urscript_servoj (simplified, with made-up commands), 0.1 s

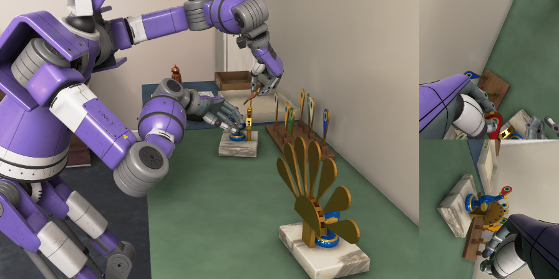R joints 73 18 -74 124 -4 -77 -3, 477 83 937, 79 -17 -58, 27 96 9, 4, tips 15 37 124, 21 56 126, 4 56 125, -12 57 122. L joints 130 24 -93 86 78 -103 50, 540 113 1046, -37 38 -84, -92 -4 39, 0, tips 16 -39 124, 24 -54 125, 6 -53 125, -10 -43 56. Torso joints 411. Base. Camera 542 -1119 1371, -11 93 -36, 99 11 -2
right: servoj([1.2822, 0.3143, -1.2945, 2.1703, -0.0655, -1.3508, -0.0593])
right: rq_move(244)
right: set_thumb([0.015, 0.037, 0.124])
right: set_index([0.021, 0.056, 0.126])
right: set_middle([0.004, 0.056, 0.125])
right: set_ring([-0.012, 0.057, 0.122])
left: servoj([2.2721, 0.4123, -1.6163, 1.5071, 1.3674, -1.7958, 0.8691])
left: rq_move(255)
left: set_thumb([0.016, -0.039, 0.124])
left: set_index([0.024, -0.054, 0.125])
left: set_middle([0.006, -0.053, 0.125])
left: set_ring([-0.010, -0.043, 0.056])
set_torso([0.411])
set_base([0.000, 0.000, 0.0000])

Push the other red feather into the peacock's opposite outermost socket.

right: servoj([1.2719, 0.1483, -1.4029, 2.0734, -0.2230, -1.5449, -0.0286])
right: set_index([0.022, 0.057, 0.125])
right: set_middle([0.003, 0.057, 0.125])
left: servoj([2.3562, 0.2490, -1.7812, 1.6984, 1.2691, -1.7804, 1.1068])
left: set_thumb([0.017, -0.049, 0.121])
left: set_index([0.023, -0.048, 0.123])
left: set_middle([0.006, -0.049, 0.123])
left: set_ring([-0.010, -0.042, 0.056])
set_base([0.000, 0.000, -0.0001])
